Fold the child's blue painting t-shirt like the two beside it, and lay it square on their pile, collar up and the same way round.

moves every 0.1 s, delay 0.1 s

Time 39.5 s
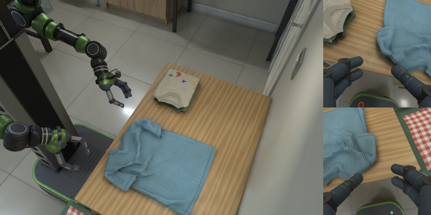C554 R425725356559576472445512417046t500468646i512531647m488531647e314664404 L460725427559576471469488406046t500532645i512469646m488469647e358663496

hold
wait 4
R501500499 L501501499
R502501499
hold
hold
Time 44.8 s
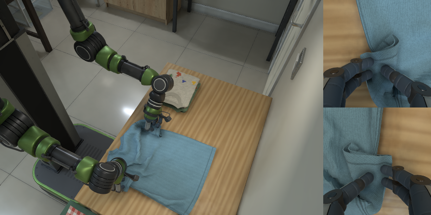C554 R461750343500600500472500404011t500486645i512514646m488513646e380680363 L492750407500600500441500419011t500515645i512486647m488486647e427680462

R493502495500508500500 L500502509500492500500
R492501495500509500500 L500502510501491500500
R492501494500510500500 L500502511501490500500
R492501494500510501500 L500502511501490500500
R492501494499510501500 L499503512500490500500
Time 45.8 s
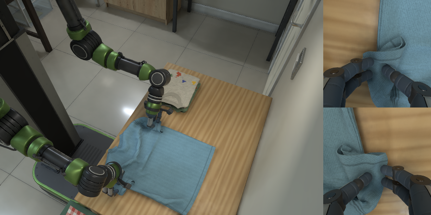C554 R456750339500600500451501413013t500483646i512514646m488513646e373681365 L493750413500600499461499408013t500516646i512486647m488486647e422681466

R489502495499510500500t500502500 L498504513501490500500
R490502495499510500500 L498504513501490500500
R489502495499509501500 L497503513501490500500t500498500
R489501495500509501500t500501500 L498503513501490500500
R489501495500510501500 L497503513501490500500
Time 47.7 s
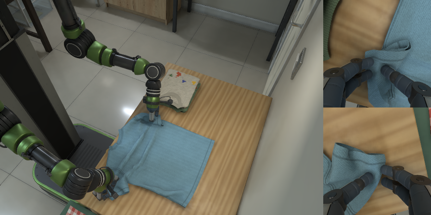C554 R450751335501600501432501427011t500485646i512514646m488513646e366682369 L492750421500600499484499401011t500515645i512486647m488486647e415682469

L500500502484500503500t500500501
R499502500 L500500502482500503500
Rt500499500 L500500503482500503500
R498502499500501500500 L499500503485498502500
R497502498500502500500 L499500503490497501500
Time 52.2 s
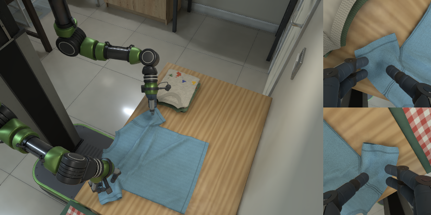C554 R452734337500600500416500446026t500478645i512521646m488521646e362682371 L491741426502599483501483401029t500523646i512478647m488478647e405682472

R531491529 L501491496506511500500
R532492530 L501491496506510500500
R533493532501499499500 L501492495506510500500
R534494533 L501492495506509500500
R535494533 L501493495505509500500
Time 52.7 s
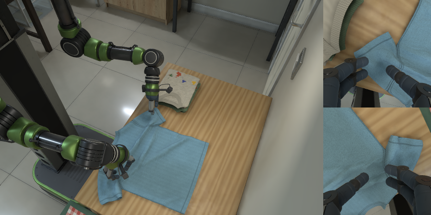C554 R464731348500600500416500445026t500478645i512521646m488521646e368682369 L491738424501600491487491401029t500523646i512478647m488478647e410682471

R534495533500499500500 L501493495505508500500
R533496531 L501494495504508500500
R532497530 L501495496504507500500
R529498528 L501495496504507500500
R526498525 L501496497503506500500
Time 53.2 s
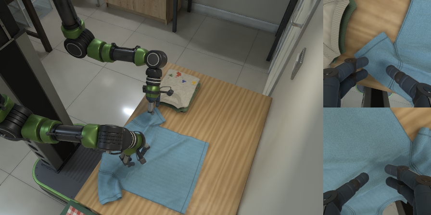C554 R477730359499600500417499445026t500478645i512521646m488521646e378681368 L492736423500600497478497403029t500523646i512478647m488478647e414682470

R517499518 L500497498
R509499510
L499499499501501500500
hold
L499499500
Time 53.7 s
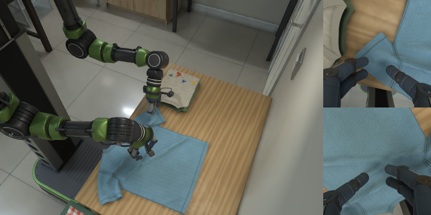C554 R484730366500600500417500445026t500478645i512521646m488521646e384679369 L492735422500600500472500404029t500523646i512478647m488478647e416682469

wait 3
R498499500
L498498500
hold
R498499500
hold
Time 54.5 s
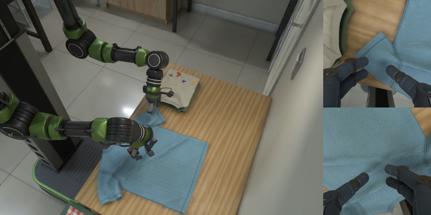C554 R483730366500600500417500445026t500478645i512521646m488521646e383679369 L492734422500600500472500404029t500523646i512478647m488478647e416682469

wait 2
L499500501
L498500501 B501500500
L496500502 B503500500
L494499502 B505501500
L493499502 B506501500
R500500500 L491500503 B507501500
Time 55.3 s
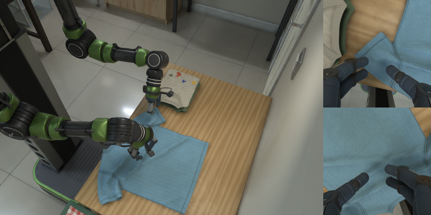C554 R484729365500600500417500445026t500478645i512521646m488521646e384679369 L492734422500600500472500404029t500523646i512478647m488478647e416682469

L489500503 B508501500
L487499504 B509502500
L485499504 B511502500
L484500505 B512502500
L483500505 B513502500
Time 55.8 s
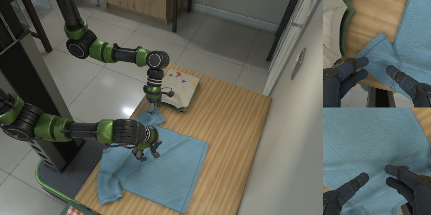C554 R489730364500600500417500445026t500478645i512521646m488521646e389679367 L493734422500600500472500404029t500523646i512478647m488478647e417682469

L482500505 B514502500
L480499506 B515502500
L479499506 B515502500
L478499507 B516503500
L478499507 B516503500
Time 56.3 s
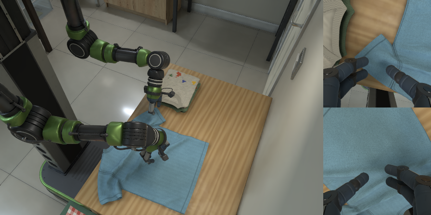C554 R495730362500600500417500445026t500478645i512521646m488521646e396679365 L493734422500600500472500404029t500523646i512478647m488478647e417682469

L478500507 B517503500
L478500507 B517502500
L477500507 B517502500
L476500507 B516503500
L476499507 B516503500
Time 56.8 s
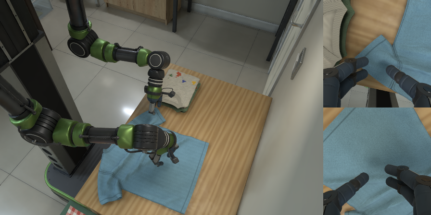C554 R505730359500600500417500445026t500478645i512521646m488521646e405679362 L494735422500600500472500404029t500523646i512478647m488478647e418681470

L477499507 B517503500
L478499507 B516502500
L479500506 B515502500
L479500506 B515502500
L479499506 B514503500
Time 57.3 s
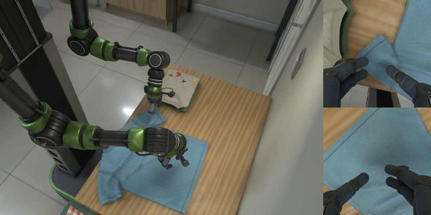C554 R513730357500600500417500445026t500478645i512521646m488521646e413679360 L493734422500600500472500404029t500523646i512478647m488478647e418680470

L481499506 B513502499
L483499506 B512502499
L484500505 B511502500
L485500504 B510502501
L487500504 B509501500
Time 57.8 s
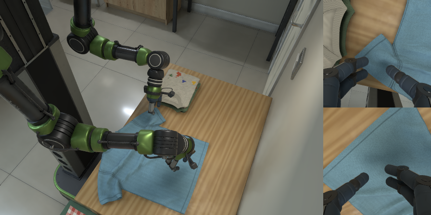C554 R519730354500600500417500445026t500478645i512521646m488521646e419679358 L493734422500600500472500404029t500523646i512478647m488478647e418678471

L489499503 B507501500
L490499503 B505501500
L492499502 B504501500
L494499502 B503500500
hold
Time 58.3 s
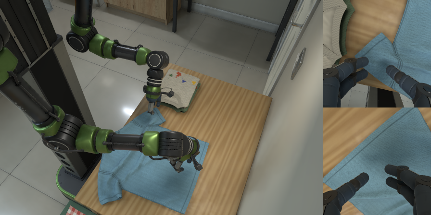C554 R523730353500600500417500445026t500478645i512521646m488521646e423679357 L493734422500600500472500404029t500523646i512478647m488478647e418676472

hold
L498500500
hold
hold
hold
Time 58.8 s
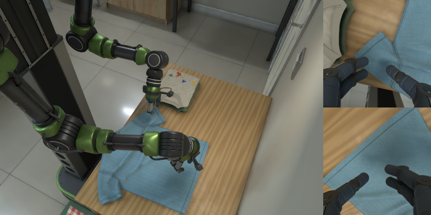C554 R523730353500600500417500445026t500478645i512521646m488521646e423679357 L492734422500600500472500404029t500523646i512478647m488478647e418676472

R504501507i500501500 L499501501
R510503515 L499502502
R515505523 L499503503500501500500
R519506528 L498504503
R521507530 L498505504
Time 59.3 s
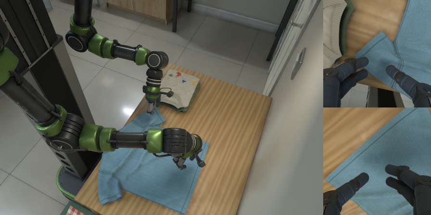C554 R526731358500600500417500445027t500478645i512522647m488521646e425679357 L492735422500600500472500404029t500523646i512478647m488478647e417676472

R523508532 L498506504500501500500
R523509533 L498507504
R523510534 L498508504
R523511533 L498508504500501500500
R522512532 L498509504
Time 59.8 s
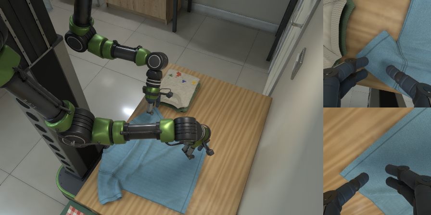C554 R534734369499600500417499445027t500478645i512522647m488521646e434676360 L492738424500600500471500404029t500523646i512478647m488478647e417676472

R520512530 L498509503500502499500
R518512526 L498510503
R515513523500499499500 L498510502
R513514519 L499511502500501500500
R510513515 L499511501500501500500
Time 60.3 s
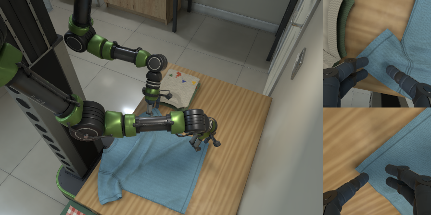C554 R543740381500600500417500444027t500478645i512522647m488521646e443672363 L491742425500600500469500405029t500523646i512478647m488478647e416676471

R506514510 L499511501
R503513507 L499511500500501500500
R501514504 L499510500
R501513503 L499511500
R500512502 L499510500
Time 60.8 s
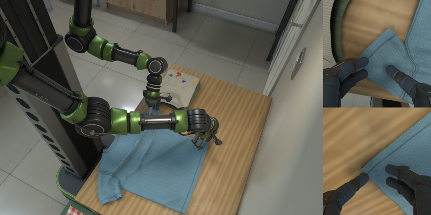C554 R546745384500600500417500444027t500478645i512522647m488521646e447670365 L491746425500600500468500405029t500523646i512478647m488478647e417676471

R500512501 L499510500
R499512501 L499510500
R499510500 L499509500
R499509500 L499508500
hold
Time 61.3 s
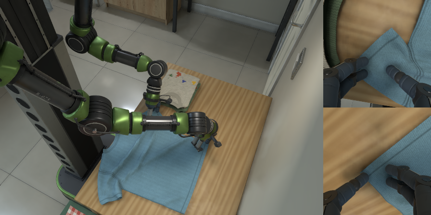C554 R546750385500600500417500444027t500478645i512522647m488521646e449668366 L491750426500600500468500405029t500523646i512478647m488478647e417676470

hold
Rt500499500
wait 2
R498502499t500502500i500499500m500499500 L498502499t500497499i500502500m500502500
R497502499t500510497i500493498m500493498 L498502498t500491497i500506498m500506498
R496502498t500519492i500485495m500486495 L498502497t500483493i500513496m500513496
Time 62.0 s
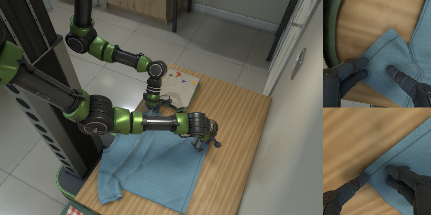C554 R546751385500600500417500444026t500478645i512522646m488521646e450668366 L491751425500600500468500405028t500523646i512478646m488478647e418676470

R496501498t500527487i500478492m500478492 L498502497t500476489i500519493m500519493
R496500498t500522488i500480492m500481492 L498501497t500476488i500519493m500520492
R496499498t500514493i500486495m500486495 L498500497t500483491i500515494m500516493
Rt500511495i500489496m500488496 L497499497t500489496i500512496m500511496
R496499498t500512495i500488496m500488496 L497499497t500492497m500509497
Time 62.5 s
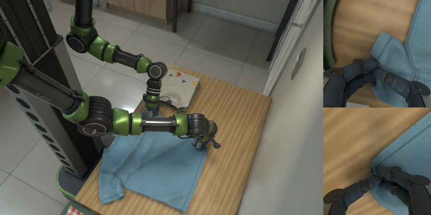C554 R545751384500600500417500444000t500496638i512508642m488508642e449669365 L491751424500600500468500405000t500501636i512492642m488495641e418676471

R496499498t500513494i500487495m500487495 L498499497t500492497
R496500498t500515492i500485493m500485493 L498500497t500490496i500514494m500510496
R496500498t500516491i500484493m500484493 L498500496
Ri500485493m500485493 Li500514494m500511496
R497499499t500515492 Lt500491496m500510496
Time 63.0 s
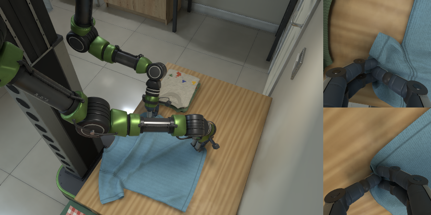C554 R544751384500600500417500444000t500496639i512507643m488507643e447670365 L490751423500600500468500405000t500500638i512492644m488495643e418676472

Ri500486494m500486494 Lt500492497i500512495m500509497
Rt500514493i500487494m500487494 L499500499t500494498i500511496m500507497
Rt500516492i500485493m500485493 Lt500491496i500513495m500510496
Rt500518489i500483491m500483491 Lt500484490i500519491m500516492
Rt500519489i500482491m500482491 Lt500482489i500519490m500517491
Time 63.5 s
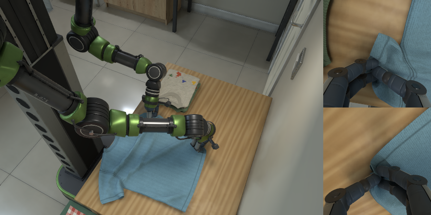C554 R544751383500600500417500444000t500496640i512507644m488507644e447670365 L490751423500600500468500405000t500501640i512494644m488496644e418676472

hold
Lm500518491
hold
Li500517491
Lt500482488m500518490
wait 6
L498500497497500501500t500484490i500515492m500516491
L497499495494500502500t500495498i500505497m500506497
L497499496491500503500t500511504i500492502m500493502
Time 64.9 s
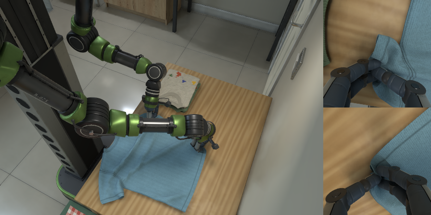C554 R544751383500600500417500444000t500497640i512507644m488507644e447670365 L490751422499600499468499405000t500500640i512497644m488497644e418676472

L498499499490500503500t500514506i500490503m500490503
L500499502491500503500t500518505i500486502m500485502
L501499503492500502500t500509503i500489502m500489502
L501499504t500508501i500485502m500485502
L501500504497500501500t500504500i500487502
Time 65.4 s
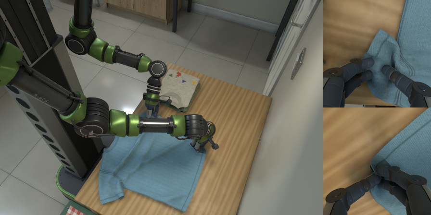C554 R543751383500600500417500444000t500497640i512507644m488507644e447670365 L490751422496599487468486406014t500516646i512486646m488486646e417676468

L501500504t500505500i500486501m500486501
L501501504t500504500i500488501m500488501
Lt500504500i500488501m500488501
L500501504t500505500i500488501m500489501
L500501504m500490501
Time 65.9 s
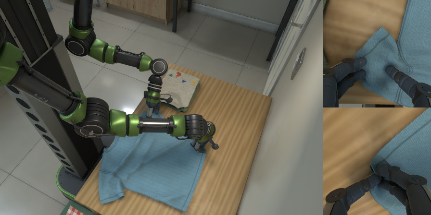C554 R544751383500600500417500444000t500497640i512507644m488507644e447670365 L490750423495599485468485406032t500523646i512474646m488474646e417677466

L500502504t500504500i500490501m500490501
L500502504
L500502504i500494501m500494501
L500503502503500499500t500498500
L500504501507500498500t500494498i500502500m500502500
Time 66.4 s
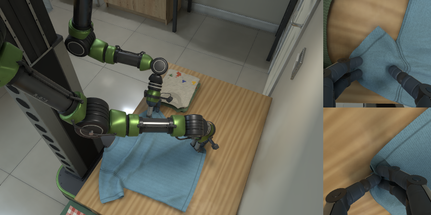C554 R543751383500600500417500444000t500497640i512507644m488507644e447670365 L491750424495599486468485406042t500527646i512469646m488469646e417677466

L499505500510500497500t500489497i500506499m500507499
L499505499511500496500t500488496i500508499m500509499
L498504498511500496500t500493498m500506499
L498503498510500496500t500510503i500500502m500499502
Lt500513503
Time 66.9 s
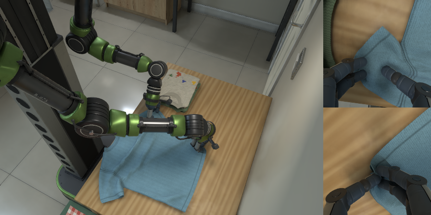C554 R544751383500600500417500444000t500497640i512507644m488507644e447670365 L491751425499600499468498405022t500515642i512476645m488476645e418676470

Li500497502m500496502
Lt500509502i500496502
Lt500508502m500496501
L499503500t500509502i500495502
L499503500501500500500t500509502i500495501
Lt500510502
Li500494501
Lt500510502i500494501
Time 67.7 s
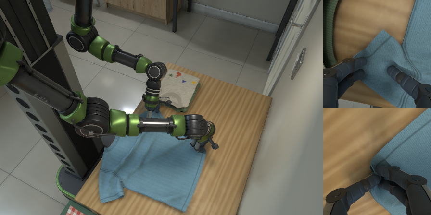C554 R544751383500600500417500444000t500497640i512507644m488507644e447670365 L491751424501600503468503405035t500526645i512474647m488472647e418676472

Lt500510502
Lt500510502m500499500
Lt500510502i500495501
Lt500510502
L498503499t500499500i500502499m500503499
Lt500490498i500509498m500510498
L497504498t500480493i500517495m500517495
L498503498t500471487i500523492m500524492
L498502497t500475488i500521492m500521492
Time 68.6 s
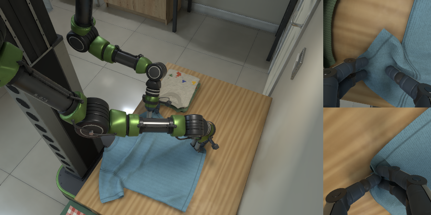C554 R544751383500600500417500444000t500497640i512507644m488507644e447670365 L491751424501600503468503405021t500518643i512481645m488480645e418676472

L498500497t500488496i500512497m500512497
L498500497t500497501i500506500m500505500
L498500497t500501503i500502501m500502501
L498500497i500503500
L498500497t500503503i500501501m500500501
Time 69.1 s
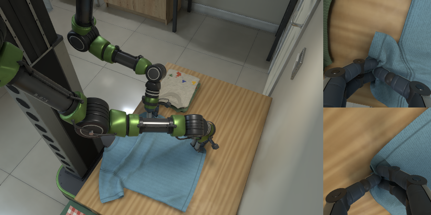C554 R544751383500600500417500444000t500497640i512507644m488507644e447670365 L490752423501600503468504405000t500504639i512492643m488492643e419676473

L498500496t500502502m500501500
L498501496t500501502
L498501496t500496499i500504499m500505499
L498501497
L498501497t500490495i500510497m500510497
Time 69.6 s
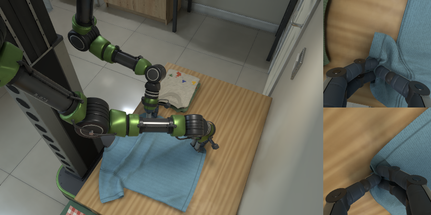C554 R544751383500600500417500444000t500497640i512507644m488507644e447670365 L490751422501600504468504405000t500506642i512493644m488492644e419676474

L498501497t500488494i500510496m500510496
Lt500489495
Li500509497
Lt500491496i500508497m500508497
Lt500488494i500510496m500510496
Lt500480487i500517491m500517491
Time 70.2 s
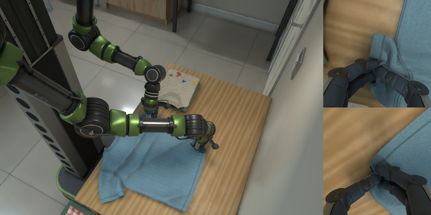C554 R544751383500600500417500444000t500497640i512507644m488507644e447670365 L490751421501600504468504405000t500504641i512494644m488494644e420676474

Lt500479487i500518491m500519491
Lt500479487
Li500518491m500518491
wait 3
R500496499502499499500 L498494498498500500500
R501492497504498498500 L497486497497500501500
R502489495505498498500 L496480495
R502488494505498498500 L496477493499500500500i500518490m500518490
R502488493506498497500t500519488i500481490 L495477492
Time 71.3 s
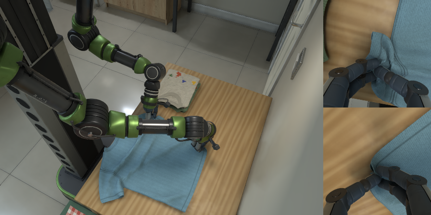C554 R544749383502600503418503443000t500497640i512507644m488507644e446670364 L489748420500600501468501405000t500504641i512495644m488494644e419676474

R502489493506497497500 L494478490501500499500
R501489493506497497500 L494479489
R501489492506497497500 L494479488502500500500
R501489492506497497500 L493480486
R501490491506497497500 L493481485
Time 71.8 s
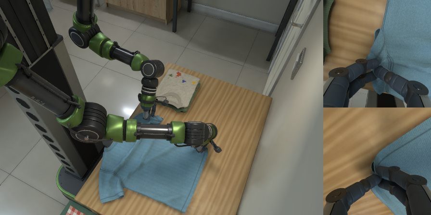C554 R545745380505599511421511440000t500497640i512507644m488507644e444671361 L487739416501600502468503405000t500504641i512495644m488494644e420676478

R500491490505497497500 L492483484501500499500
R500492490505498497500 L492484483
R500492489505498497500 L491486482501500499500
R500493489506498497500 L491487482
R500494489506497497500 L490489481501500499500
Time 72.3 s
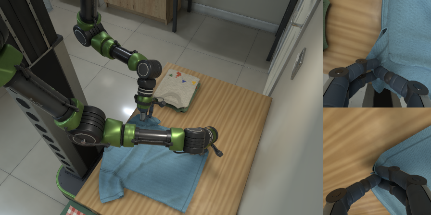C554 R546742377508598519423518439000t500497640i512507644m488507644e443672359 L485733410502600504468505405000t500504641i512495644m488494644e424676481

R499495489506497497500 L490490480501500499500
R499496489506497497500 L490492480
R499496489505498497500 L490494481501500500500
R499497492504498498500 L493496486
hold
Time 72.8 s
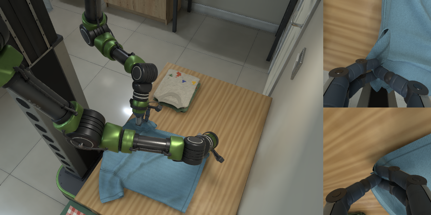C554 R546740372511596526426526438000t500497640i512507644m488507644e443672356 L481730402503600506468506405000t500504641i512495644m488494644e429677482

hold
hold
hold
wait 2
R498499497501499499500 L496500494501500499500
R497499494503499498500 L493499488
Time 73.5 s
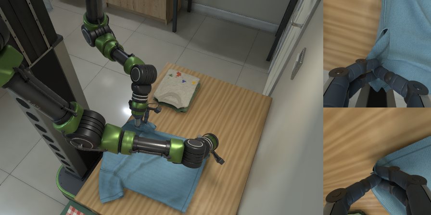C554 R546740372512595528427527437000t500497640i512507644m488507644e443672355 L481730401502600506468506405000t500504641i512495644m488494644e431678481

R496499491505498497500 L491500483
R496499489505498497500 L490501481501500499500
R496500489505498496500 L490503480
R496500490505498496500 L491505481502501499500
R496502490506498496500 L491506481
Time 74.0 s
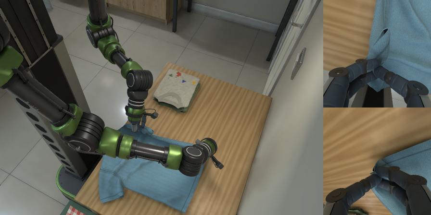C554 R545740368515593534430534437000t500497640i512507644m488507644e442672353 L478730394504600508468508406000t500504641i512495644m488494644e435679480

R496502490506497496500 L491507482
R496503490506497497500 L491509483501500500500
R497503491505497497500 L492511484
R497504492505498497500 L493512485501500499500
R497505492505498496500 L492514486501500499500
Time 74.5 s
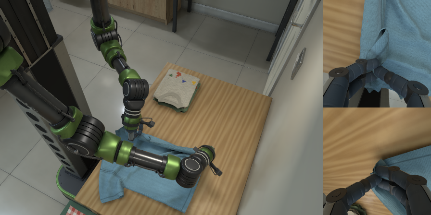C554 R544741365517589541434542438000t500497640i512507644m488507644e442672350 L475734387504599509468510406000t500504641i512495644m488494644e440680477

R497505493505498496500 L493515487501500499500
R497506493505497496500 L494515489
R498506494505497496500 L495516490501500499500
R498507494505498496500 L495517492
R498507495505498496500 L496517493501500499500
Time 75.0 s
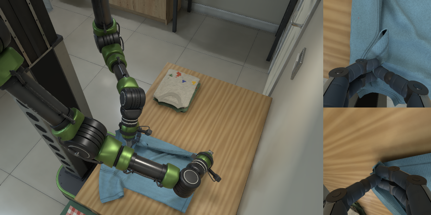C554 R543743362520585548438549439000t500497640i512507644m488507644e444670347 L473740383506599511468512406000t500504641i512495644m488494644e443681474

R499506495505498497500 L496517494
R499504497 L497512496501500500500
R499502499502499499500 L498507498
hold
hold
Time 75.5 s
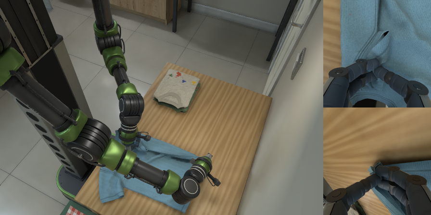C554 R543746361522582553441554440000t500497640i512507644m488507644e448668344 L472745381506599512468514406000t500504641i512495644m488494644e444681471

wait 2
R497500497499500500500t500516491i500484492m500483492 L498500497t500482489i500516492m500516492
R495501495497500501500t500505498i500494497m500493497 L498501493499500500500t500493497i500506497m500506497
R494501493495500502500t500491504i500505501m500505501 L497501492498500501500t500508503i500494501m500494501
R494501494494500502500t500486505i500509502m500509502 L497500493t500512504i500490502m500491502
R495500495494500502500t500481505i500512502m500512502 L497500494497500501500t500517504i500486502m500487502
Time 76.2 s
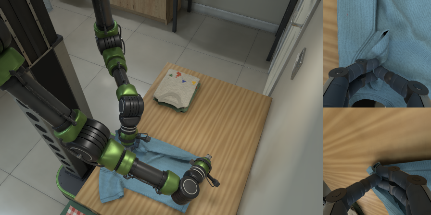C554 R542746360522583551441553439000t500497640i512507645m488507644e447668344 L471745380506599512468513406000t500504641i512495644m488494644e445682470

R495500496494500502500t500489503i500508502m500508502 L497499495t500510503i500491502m500492502
R496499496494500503500t500493501i500506501m500506501 L497499495497500501500t500507501i500493501m500493501
R496499496494500503500t500496500i500505500m500505500 L497499495t500504500i500495500m500495500
R496499496494500502500m500504500 L497499495497500501500t500504500i500496500m500496500
R495500495494500502500 L497499495
